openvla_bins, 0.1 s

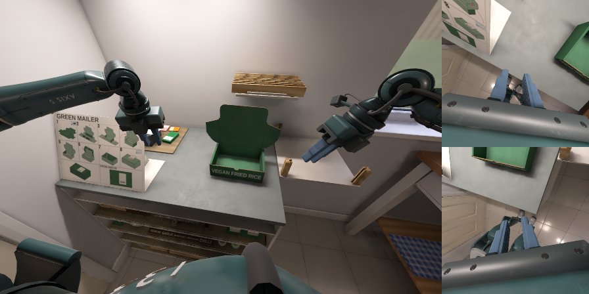R 245 28 408, -40 64 65, 89 10 45, 22. L -223 -18 493, -2 65 76, 99 -9 10, 26. Base. Head 12 40. Camera 558, 0 -77 -64

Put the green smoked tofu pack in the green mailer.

128 128 128 128 128 128 52 128 128 128 128 128 128 60 127 136 123 128 128
